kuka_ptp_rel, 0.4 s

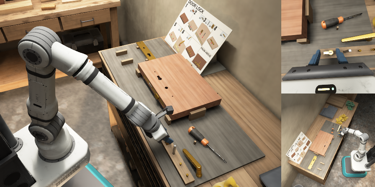R joints 59 8 126 47 25 -74, 370 -383 72, 50 -23 -84, -42 -91 0, 50. Torso joints 368. Camera -129 -703 886, 52 49 -70, 68 -73 0

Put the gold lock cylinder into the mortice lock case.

PTP_REL {A1 -0.09, A2 0.31, A3 -0.06, A4 0.24, A5 -0.18, A6 -0.22}
GRIP(10.1)
